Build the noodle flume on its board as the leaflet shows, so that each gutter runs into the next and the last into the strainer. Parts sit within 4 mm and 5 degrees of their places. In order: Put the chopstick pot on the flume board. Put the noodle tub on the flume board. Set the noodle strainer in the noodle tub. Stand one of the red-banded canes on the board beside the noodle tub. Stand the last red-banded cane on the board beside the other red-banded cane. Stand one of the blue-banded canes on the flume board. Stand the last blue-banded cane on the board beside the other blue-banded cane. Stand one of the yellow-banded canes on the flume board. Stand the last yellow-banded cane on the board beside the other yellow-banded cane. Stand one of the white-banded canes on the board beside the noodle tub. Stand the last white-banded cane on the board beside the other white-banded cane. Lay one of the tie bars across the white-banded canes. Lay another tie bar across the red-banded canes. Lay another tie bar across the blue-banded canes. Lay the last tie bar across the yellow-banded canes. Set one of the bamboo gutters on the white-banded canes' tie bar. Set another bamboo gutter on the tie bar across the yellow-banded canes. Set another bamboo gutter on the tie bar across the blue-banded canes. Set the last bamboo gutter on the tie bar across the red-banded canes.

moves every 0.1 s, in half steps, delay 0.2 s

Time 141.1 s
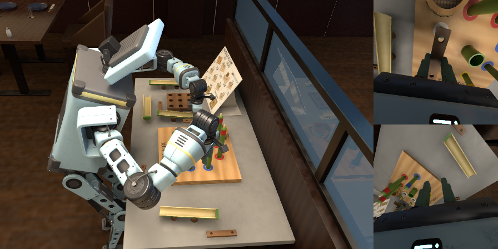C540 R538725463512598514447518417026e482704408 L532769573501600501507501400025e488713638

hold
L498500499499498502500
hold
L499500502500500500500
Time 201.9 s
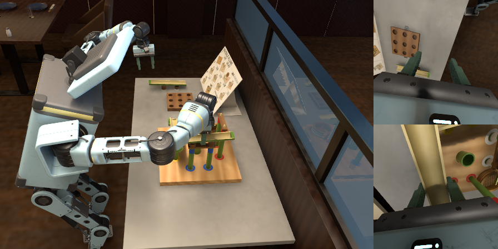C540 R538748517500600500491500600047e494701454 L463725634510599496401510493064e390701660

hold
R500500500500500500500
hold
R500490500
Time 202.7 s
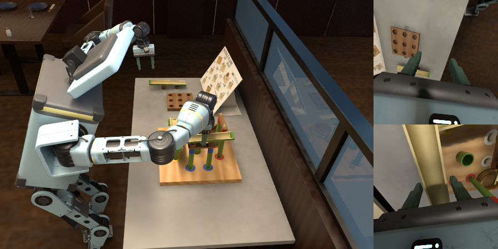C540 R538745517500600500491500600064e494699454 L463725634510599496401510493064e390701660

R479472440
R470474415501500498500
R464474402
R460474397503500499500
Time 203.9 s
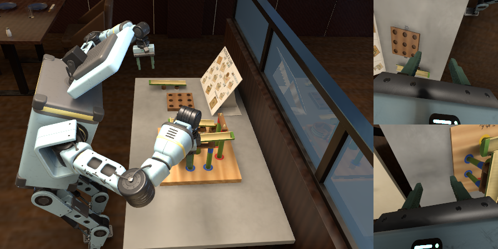C540 R519730465503600503491497600064e476696402 L463725634510599495401510493064e390701660

R464486402501500498500
R470490420
R478498444
R489502469
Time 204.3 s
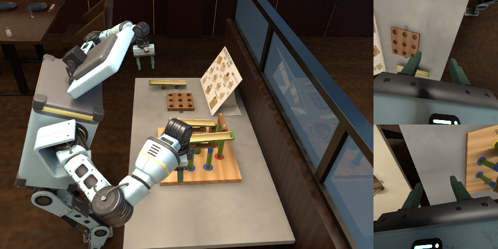C540 R510726443505600505491496599064e460699387 L463725634510599496401510493064e390701660

R496502488
hold
hold
R500500500502500501500 B504499500
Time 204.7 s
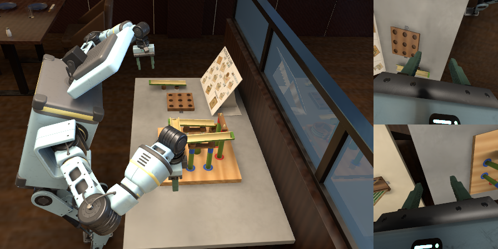C540 R507726435505600505490496599064e454700383 L463725634510599496401510493064e390701660

B514495500
R506502499 B528491499
B541486499
B550483499
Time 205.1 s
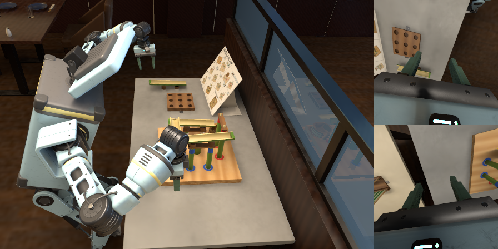C540 R510725435505600505490495599064e456700382 L466725634511599496401510493064e392701660

B555481499
B554482499
B548484499
B539487500
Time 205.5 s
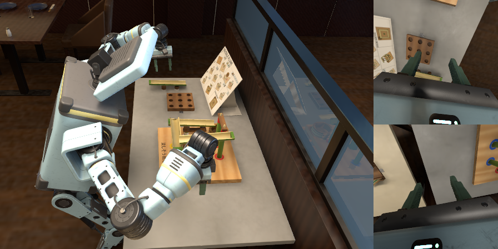C540 R534726432504600505491495599064e477700380 L491725631510599496401510493064e414701657

B526491500
B511496500
hold
hold
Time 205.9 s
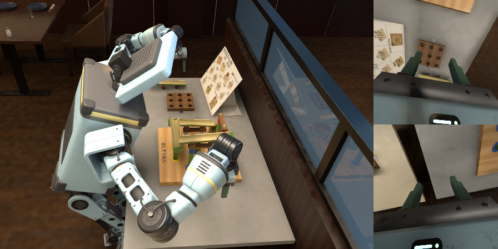C540 R551726430504600505491495599064e495700378 L508725629509599496401509493064e432701656

hold
hold
hold
hold
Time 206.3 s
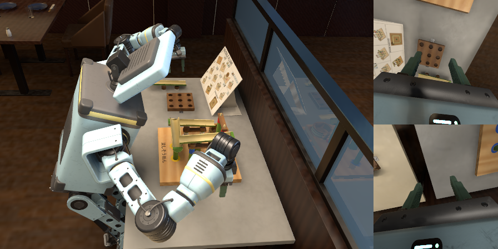C540 R549726430505600505491495599064e495700378 L506725630510599496401510493064e432701655

hold
hold
hold
L499512516500490500500
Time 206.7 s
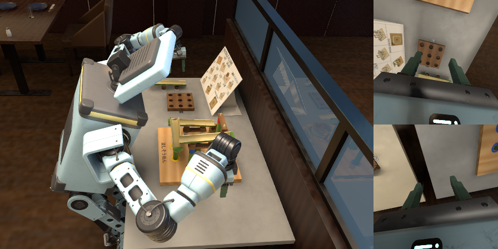C540 R549726430505600505491495599064e495700378 L506725630510599496401510493064e432701655

L498524534502480501500
L495534549501470503500
L495540558501464503508
L495544561501460503500
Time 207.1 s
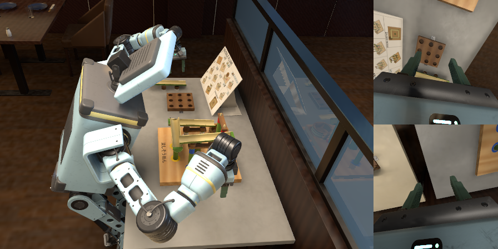C540 R549726430505600505491495599064e495700378 L506728634510599497402509484064e431702656

L494542562501460503500
L496542563501462503500
L494542562501462503500
L495542561501460503500
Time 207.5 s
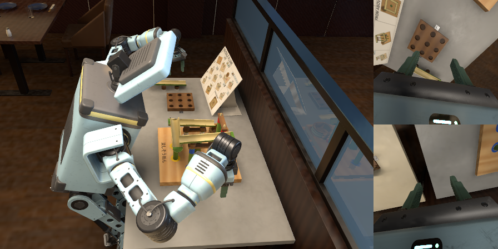C540 R549726430505600505491495599064e495700378 L505737647508600499411507456072e426704656

L495542561501460503500
L495542561501462503500
L495544561501462503500
L495544561501462503500
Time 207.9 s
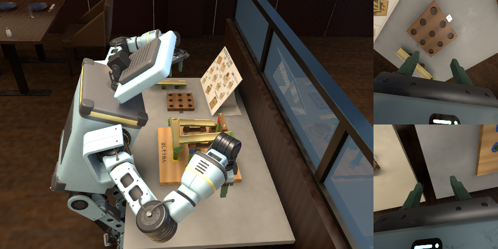C540 R549726430505600505491495599064e495700378 L504747661506600501427505432072e424706656

L495542561499462502500
L495542561499460502500
L495544561499460502500
L496544559499462502500
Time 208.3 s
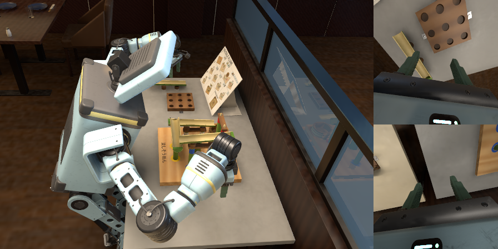C540 R549726430505600505491495599064e495700378 L503756674504600502450503414072e425707656

L495542561499462502500
L496542559499462502500e529502499
L493544560501460503500
L496544559502462501500
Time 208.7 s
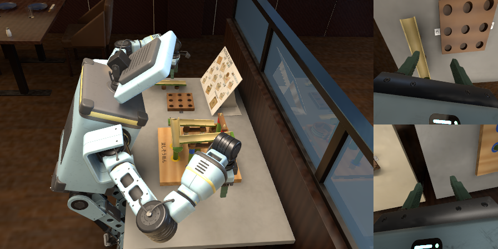C540 R549726430505600505491495599064e495700378 L503766687501600501477501403072e429709656

L496546556499462502500
L496538545498468499500
L498528529500478500500
L498514515500488500500
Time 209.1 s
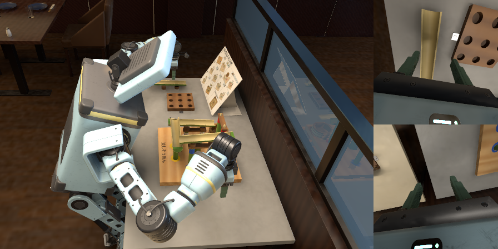C540 R549726430504600505491495599064e495700378 L502776700500600500508500400072e439712655

L501504506
hold
hold
L491516499502502501500
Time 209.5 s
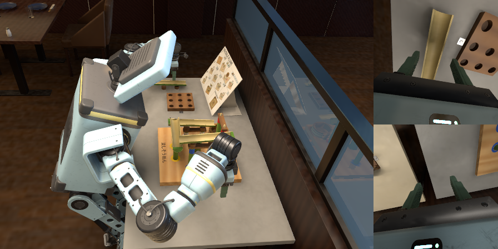C540 R549726430505600505491495599064e495700378 L502778702500600500513499401072e441713654

L483534501
L477550502
L482556503
L490552501
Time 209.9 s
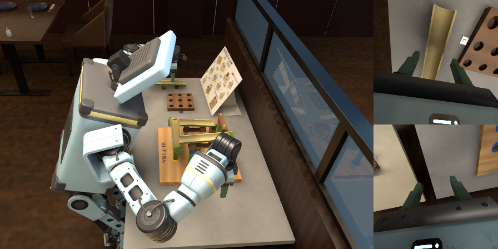C540 R549726430505600505491495599064e495700378 L499784702500600500512500401072e439715654

L496540500502502501500
L500522500
L500506500500500500500
hold
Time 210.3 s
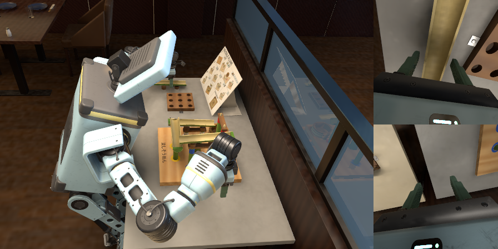C540 R549726430504600505491495599064e495700378 L497793702499600501511501401072e440717654

L499500502500500500460
L500500500500500500460
L500500500500500500460
L500500500500500500460
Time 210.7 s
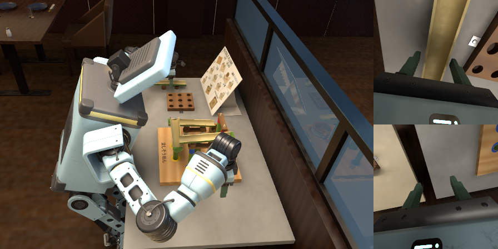C540 R549726430505600505491495599064e495700378 L497793702499600500512500401053e440718654

L500500500500500500490
L500500500500500500490
L500500500500500500490
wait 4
L500482500
L501462498
L500444496500502500500
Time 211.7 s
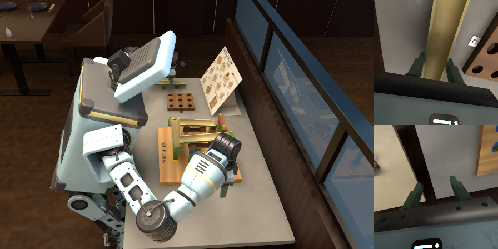C540 R549726430504600505491495599064e495700378 L497793702499600500512500401047e440718654

L506436487500508500500
L516434463500516500500
L529438435500522500500
L536442419500526500500e479476503
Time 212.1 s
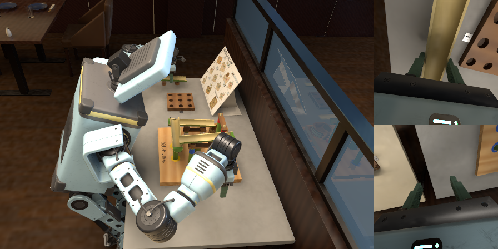C540 R549726430504600505491495599064e495700378 L498783701500600501509501400047e436714655

L541446412497528501500
L541450408497528501500
L542452406499528502500
L542454406500528500500
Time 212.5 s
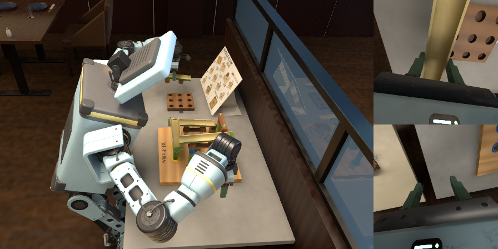C540 R549726430504600505491495599064e495700378 L506768683500600501488501401047e432709656

L543456404497528501500
L543456404497528501500
L543456404500528500500
L543456404500528500500e543484491
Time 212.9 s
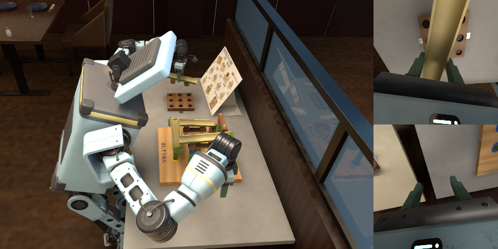C540 R549726430505600505491495599064e495700378 L513760665500600501470501405047e436708655

L543456404497528501500
L542456406497528501500
L541458403500528500500
L543456404500528500500
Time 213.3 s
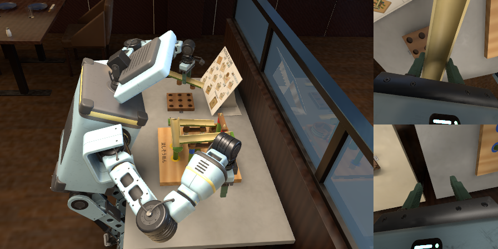C540 R549725430505600505491495599064e495700378 L522750644500600501451501413047e445705654

L541458403500528500500e569478472
L543458404498528499500e570476468
L543460404498528499500e567478464
L541462403500528500500e569478458
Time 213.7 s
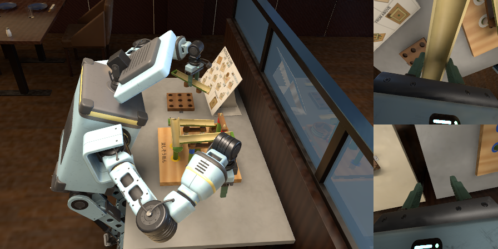C540 R549726430504600505491495599064e495700378 L531741624500600501434501425047e459702649

L541462403500528500500e570476452
L543464402500528500500e569476446
L544464400498528499500e562464442
L544466400498528499500e563460433
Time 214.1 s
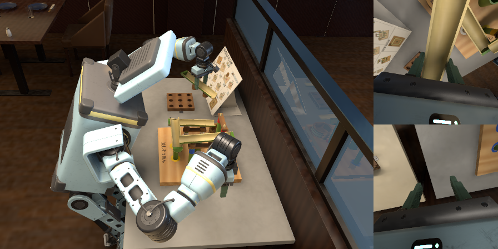C540 R549726430504600505491495599064e495700378 L541731600500600501418501443047e478696637

L544468403498528499500e558466430
L544476400500528500500
L545476398501528498500
L545482398501528498500
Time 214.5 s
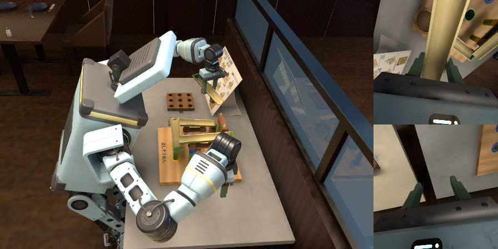C540 R549726430505600505491495599064e495700378 L549725581500600501409500459047e487690626

L544488400498526499500
L540502405498526499500
L537516417499524497500e532498419
L526524443501518498500
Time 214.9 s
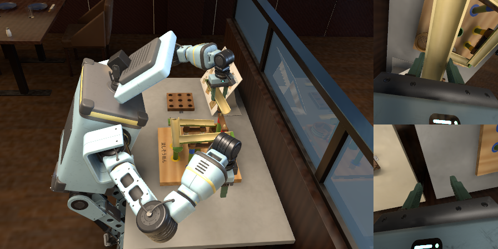C540 R549726430504600505491495599064e495700378 L558721559500600501402500478047e499687606

L512526472501510498500
L504520493498504499500
hold
L500500500
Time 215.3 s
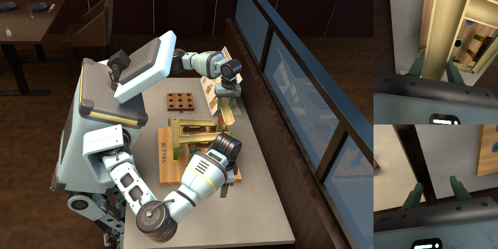C540 R549726430504600505491495599064e495700378 L564725546501600501400501492047e504688594

hold
hold
hold
L499510502503502499500
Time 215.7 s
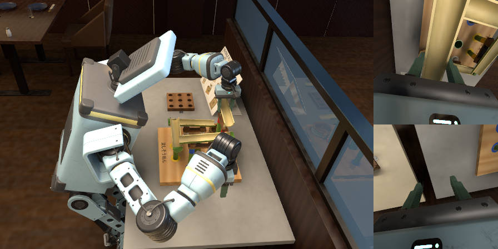C540 R549726430504600505491495599064e495700378 L564726546501600500400501493047e504689594

L498522503
L500528504503500499500
L501528503
L500528500
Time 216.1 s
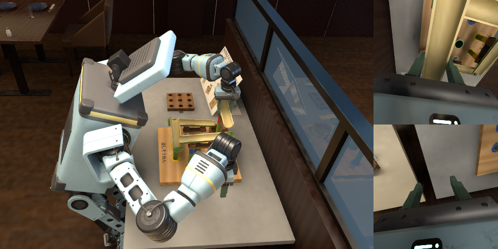C540 R549726430505600505491495599064e495700378 L564729546501600502400501494047e504690595

L500524500
L500514500
hold
hold
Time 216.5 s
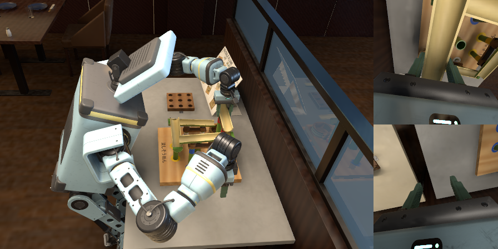C540 R549726430504600505491495599064e495700378 L564734547502600502400502493047e504693596

hold
L502506501502500501517
hold
hold
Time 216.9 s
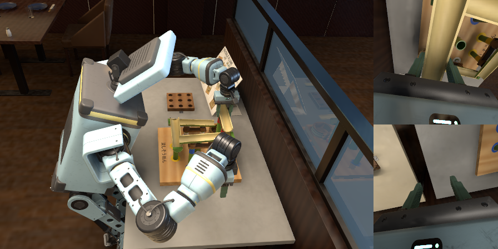C540 R549726430505600505491495599064e495700378 L564734547502600502400502493048e504693596

hold
L500488500
L500472500
L494460501
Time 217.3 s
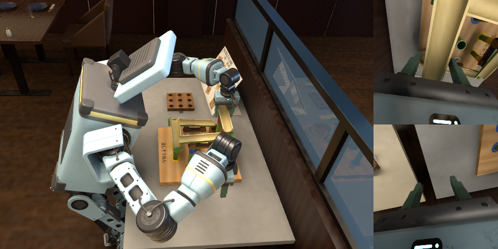C540 R549726430504600505491495599064e495700378 L564735547501600503400501493064e505694595

L485456505e493474507
L463458510e482474533
L435464518e476482558
L411470522e462474575
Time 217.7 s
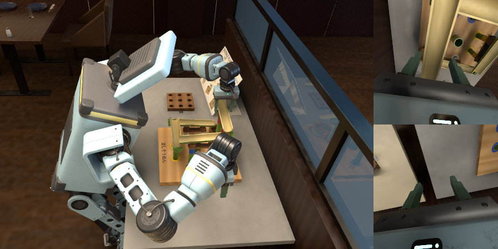C540 R549726430504600505491495599064e495700378 L561727547501600503400502493064e504690596

L399476526500500500500e452466581
L396474527e451470575
L393482528e451488571
L397484525e456492560
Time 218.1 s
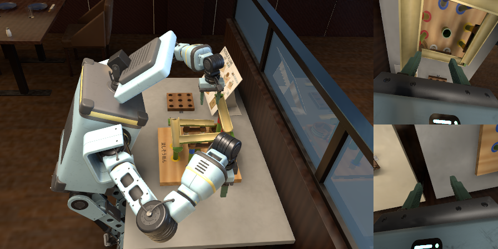C540 R549725430505600506491495599064e495700378 L542721553503600503400503493064e496683610

L404484525e456490552
L421490521
L444500514
L468502506
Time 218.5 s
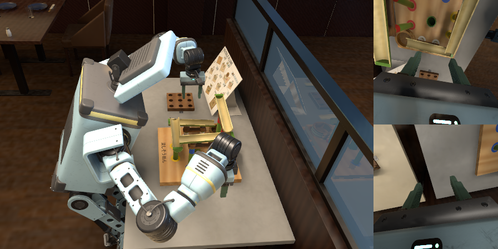C540 R549726430505600506491495599064e495700378 L521717558502600503400503493064e486681623

L487502501
L497500501
hold
hold
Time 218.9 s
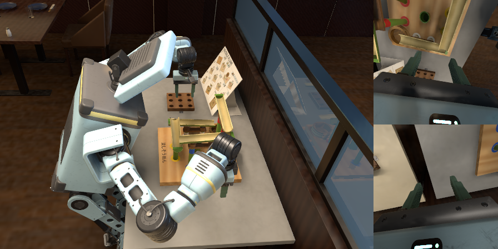C540 R549726430504600505491495599064e495700378 L515718560502600503400502493064e483681627

hold
hold
hold
hold
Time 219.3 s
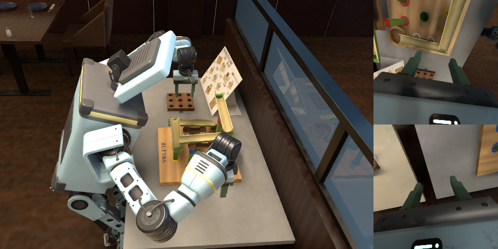C540 R549726430505600505491495599064e495700378 L515718560501600503400502493064e483681628

hold
hold
hold
hold
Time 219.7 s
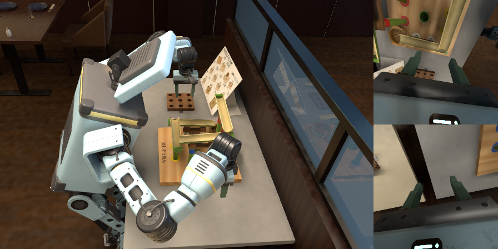C540 R549726430505600505491495599064e495700378 L515718560501600503400502493064e483681627

done
